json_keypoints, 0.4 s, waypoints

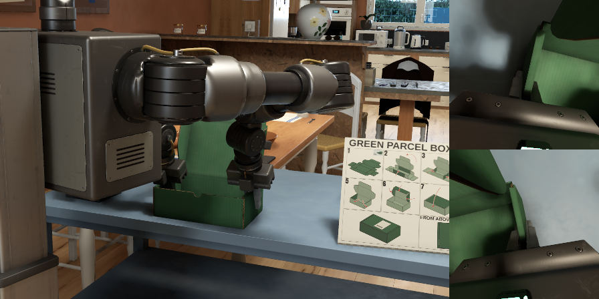R 577 -109 841, 41 11 -91, 24 -97 0, 10. L 514 122 823, 34 9 -94, 25 -97 0, 9. Base. Camera -698 -875 1314, 81 55 -22, 56 -83 2
{"right": {"points": [528.0, -122.0, 949.6, 573.7, -94.8, 841.0, 580.9, -123.6, 840.9]}, "left": {"points": [473.1, 111.1, 935.7, 517.8, 107.5, 823.5, 510.5, 135.9, 823.5]}, "base": [0.0, 0.0, 0.000]}

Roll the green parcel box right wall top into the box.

{"right": {"points": [530.5, -120.8, 923.4, 575.6, -92.5, 814.4, 584.3, -127.2, 814.8]}, "left": {"points": [473.4, 109.1, 928.2, 521.5, 104.4, 816.9, 512.5, 139.7, 817.5]}}
